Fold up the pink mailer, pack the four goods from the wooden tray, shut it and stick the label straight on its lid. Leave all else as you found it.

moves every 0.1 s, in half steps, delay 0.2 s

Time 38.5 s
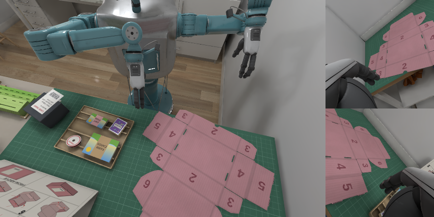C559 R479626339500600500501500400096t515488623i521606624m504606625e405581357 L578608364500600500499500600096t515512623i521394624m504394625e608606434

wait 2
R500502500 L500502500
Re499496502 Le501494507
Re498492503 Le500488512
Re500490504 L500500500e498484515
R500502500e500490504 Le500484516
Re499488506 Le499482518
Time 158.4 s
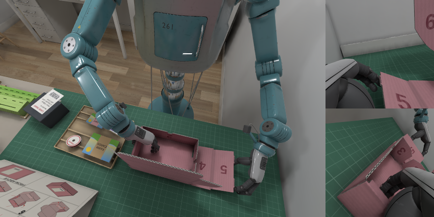C559 R481655294490599486597506478058t515510624i521582625m504584625e425592362 L561648265440580494502509600055t514487624i522418625m504416625e611612361

Ri501504501 L448448535516530493500t500518501i500489501m500495501
L443448544505520487500t500526502m500494501
Ri501505500 L434454548493514476500t501513500i501495500
Ri501505500 L426462546485516466500t500502500i501498500
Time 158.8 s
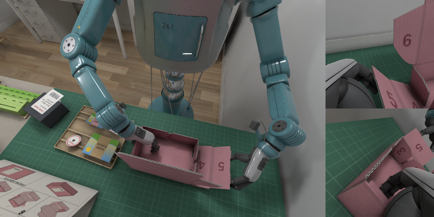C559 R481655294490599486597506478058t515510624i521582626m504584625e425592362 L553639272443581514520497598056t515487624i521417625m504416625e612607355

Ri501506500 L425474536479522461500t500496500
L432488524476530461500
L445500508477540467500
Ri500506501 L457510499482548471500i501501500
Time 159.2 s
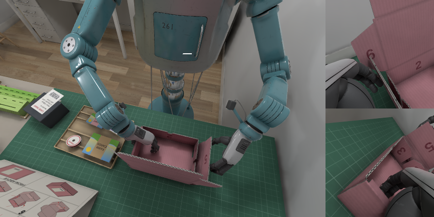C559 R481655294490599486597507478059t515510624i521583625m504584625e425592362 L537632281471595508537504593062t515492624i521414625m504416625e608606351

L466518495486554476500i501501500
L472524493492556477500i502501500
L477530492497556477500
Ri501507500 L482536492498554478500
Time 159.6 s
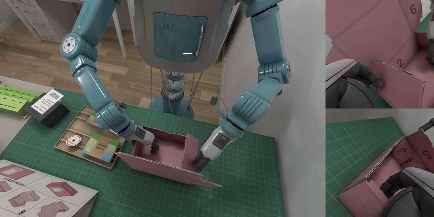C559 R481655294490599486597507478059t515510624i521583625m504584625e425592362 L531634281492600503569503573060t515491624i520416625m504416625e603602344

Ri501507500 L489540491497552480500i501499500
L494540494499544481500
Ri501507501 L497528496500524488500i499500500
L502516497i499500500m500498501
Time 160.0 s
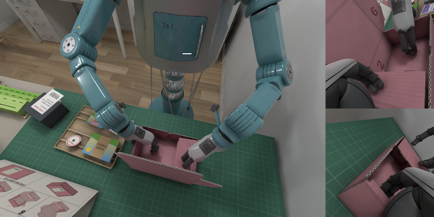C559 R481655294490599486597507478059t515510624i521584625m504584625e425592362 L528641280508600500590493543060t515491624i522416625m504417624e597598338

hold
L503508495503500499500m500498502
hold
Ri501508500
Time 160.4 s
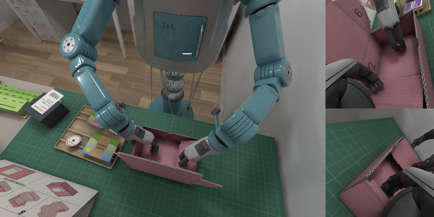C559 R481655294490599486597507478059t515510624i521584626m504584625e425592362 L528642280509600499592492539060t515491624i521416625m504416624e596598338

hold
L504512497500500500500
L502522501495514502500t500494500i500504500m500502500
L501532503488530505500t500487499i500508500m500505499
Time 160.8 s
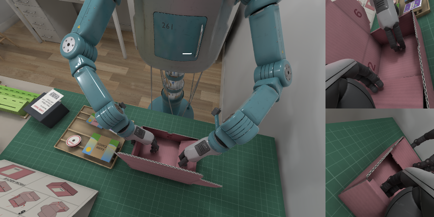C559 R481655294490599486597507478059t515510624i521584626m504584625e425592362 L528642280509600499592492538060t515491624i521416625m504415626e596598338

Ri502508500 L502534501484538505500t501476496i500515498m500510498
L504532497485540503500t502466491i499523495m500515497
L506530494485542503500t502479495i499513497m500511498
L502528492482542504500t502486497i500507499m500509499
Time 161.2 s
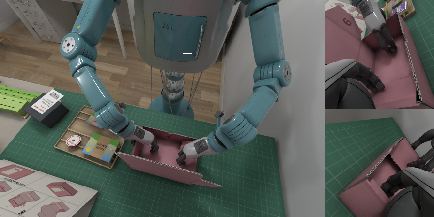C559 R481655294490599486597507478059t515510624i521584626m504584625e425592362 L528646280505599487598497517038t515477623i521428624m504420624e598599339

L500526491476538505500t502494499i500501501m500502501
Ri501509500 L500526491472534505500t501499501i501497502m500499502
L503526490468528505500t500502501i500495501m500497501
L504522489467522507500t500500501i500499501m500500501
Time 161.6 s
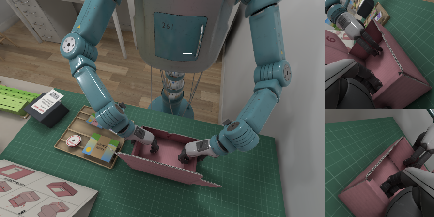C559 R481655294490599486597507478059t515510624i521584625m504584625e425592362 L529651278496596472599500488024t516471622i521434624m504430624e599601341

L505514491471512507500t499500500m500502500
L507506492478502506500t499501500
L507502492481500505500i500502500m500501500
L507502492481500505500t500507501i500497500m500496501
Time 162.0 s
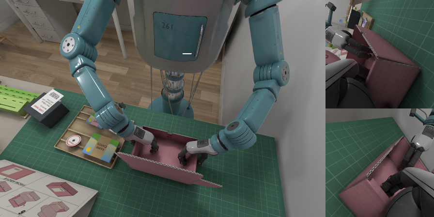C559 R481655294490599486597507478060t515510624i521585625m504584625e425592362 L529653277487587452597500474028t515473623i521430625m504430625e602604345

L507502492479498504500t500507501i500496500m500495501
L504500493484498505500i500496500
Ri500508500
hold
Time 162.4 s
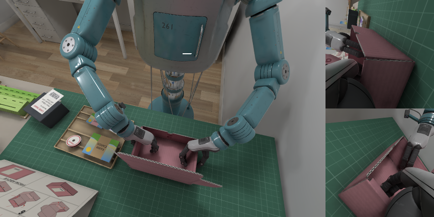C559 R481655294490599486597507478060t515510624i521584625m504584625e425592362 L529653276484578439597500475039t515479624i521424626m504426625e605606349

R499502497500500500500 Li500502500
Li500503500
Ri501503500 Li500504499
Ri500495500 L499500502
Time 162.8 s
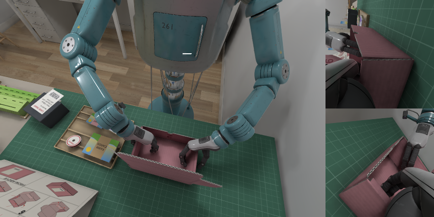C559 R481655294492599487597505478063t515510624i521591625m504584625e424592362 L529653275484578439597500475041t515480624i521423626m504426626e606606349

R500502500i500493500
Ri500492500 Li500502500
Ri500494500 Lt500499500i501500500m500502500
R496514503502500505500i500495500 L502502501498500499500t500495500i500499500m500505500
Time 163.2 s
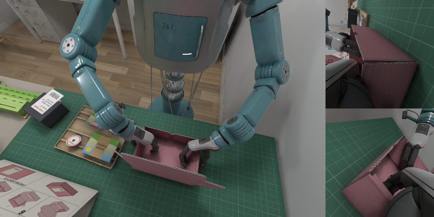C559 R481655294491599486597506478061t515510624i521587625m504584625e425592362 L529653275484578439597500475040t515480624i521425625m504426626e606606349

R492528507501500510500i500496500 L503504499497500501500m500505500
R491532509501500510500 L503506499497500501500t500496500m500506500
Lt500496500i500499500m500501499
R488532505 Lt500496500m500500499
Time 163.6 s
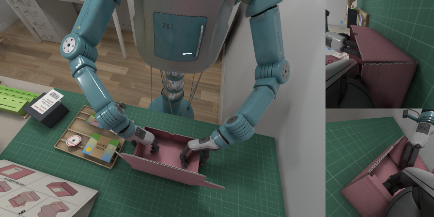C559 R481655294489598486597508478059t515510624i520584625m504584625e425592362 L530653275484577438597500475035t515476624i521424625m504429626e606606350

Lt500496500
Lt500498499i500502500m500502499
Lt501486496i500511499m500508498
Ri502498502 Lt503473490i500519496m500512496
